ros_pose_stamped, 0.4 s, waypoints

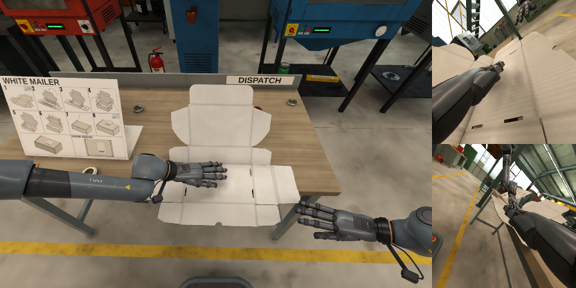R 294 -320 800, 16 39 -91, 32 85 42, 28, tips 58 103 74, 33 143 97, 6 153 101, -22 145 97. L 454 59 789, 7 -20 -98, -29 93 -22, 28, tips 58 -103 74, 33 -143 97, 6 -153 101, -22 -144 97. Base. Head 0 50. Camera 127 0 1414, 64 0 -77, 0 -100 0
right_pose: {position: {x: 0.2940, y: -0.3197, z: 0.7995}, orientation: {x: 0.175, y: 0.961, z: 0.211, w: 0.042}}
right_gripper: {position: 0.0283}
right_thumb: {thumb_x: 0.0582, thumb_y: 0.1031, thumb_z: 0.0742}
right_index: {index_x: 0.0333, index_y: 0.1429, index_z: 0.0966}
right_middle: {middle_x: 0.0056, middle_y: 0.1530, middle_z: 0.1011}
right_ring: {ring_x: -0.0219, ring_y: 0.1446, ring_z: 0.0969}
left_pose: {position: {x: 0.4537, y: 0.0592, z: 0.7890}, orientation: {x: -0.150, y: 0.983, z: -0.107, w: 0.020}}
left_gripper: {position: 0.0284}
left_thumb: {thumb_x: 0.0580, thumb_y: -0.1029, thumb_z: 0.0742}
left_index: {index_x: 0.0333, index_y: -0.1429, index_z: 0.0968}
left_middle: {middle_x: 0.0056, middle_y: -0.1529, middle_z: 0.1014}
left_ring: {ring_x: -0.0218, ring_y: -0.1440, ring_z: 0.0972}
base: {forward: 0.0000, left: 0.0000, turn_left: 0.000}
head: {pan: 0.000, tilt: 0.872}

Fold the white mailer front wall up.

right_pose: {position: {x: 0.2271, y: -0.2801, z: 0.7513}, orientation: {x: 0.179, y: 0.954, z: 0.236, w: 0.045}}
right_gripper: {position: 0.0280}
right_thumb: {thumb_x: 0.0577, thumb_y: 0.1031, thumb_z: 0.0739}
right_index: {index_x: 0.0330, index_y: 0.1429, index_z: 0.0966}
right_middle: {middle_x: 0.0056, middle_y: 0.1526, middle_z: 0.1012}
right_ring: {ring_x: -0.0220, ring_y: 0.1442, ring_z: 0.0973}
left_pose: {position: {x: 0.4699, y: 0.0688, z: 0.7893}, orientation: {x: -0.072, y: 0.992, z: -0.107, w: 0.008}}
left_gripper: {position: 0.0283}
left_thumb: {thumb_x: 0.0587, thumb_y: -0.1028, thumb_z: 0.0744}
left_index: {index_x: 0.0331, index_y: -0.1423, index_z: 0.0973}
left_middle: {middle_x: 0.0056, middle_y: -0.1522, middle_z: 0.1021}
left_ring: {ring_x: -0.0215, ring_y: -0.1437, ring_z: 0.0974}
